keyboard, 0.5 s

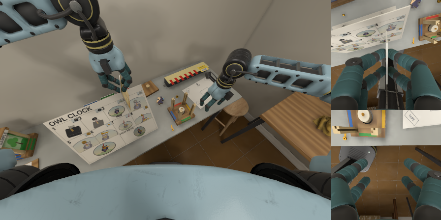R 219 444 292, 0 100 0, 87 0 49, 60, tips 19 -38 131, 19 38 131, -19 38 131, -19 -38 131. L -155 289 264, -1 100 0, 97 1 23, 0, tips 19 8 130, 19 -5 130, -19 -5 131, -19 8 130. Base. Head 0 60. Camera 669, 0 87 50, 100 0 0

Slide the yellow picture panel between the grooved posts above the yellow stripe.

R> d1 L> d72 f53 s9 q14
